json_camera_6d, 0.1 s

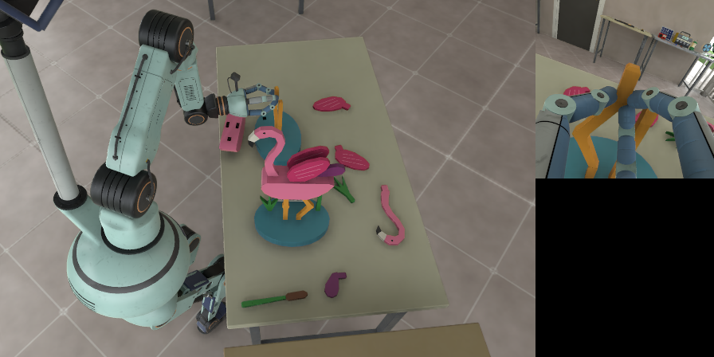R 21 -254 1358, 98 -17 11, 20 91 -37, 8, tips 0 -17 146, 9 6 144, -6 6 143. Base. Camera 1201, -1 -54 -84
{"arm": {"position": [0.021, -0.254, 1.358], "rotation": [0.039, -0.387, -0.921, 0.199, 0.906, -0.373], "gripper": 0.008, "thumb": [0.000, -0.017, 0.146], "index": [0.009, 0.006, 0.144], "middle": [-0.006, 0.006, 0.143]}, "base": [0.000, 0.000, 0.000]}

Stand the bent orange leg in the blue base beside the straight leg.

{"arm": {"position": [0.021, -0.252, 1.360], "rotation": [0.043, -0.390, -0.920, 0.198, 0.906, -0.375], "gripper": 0.014, "thumb": [0.000, 0.018, 0.122], "index": [-0.004, -0.014, 0.129], "middle": [0.004, -0.016, 0.130]}, "base": [0.000, 0.000, 0.000]}
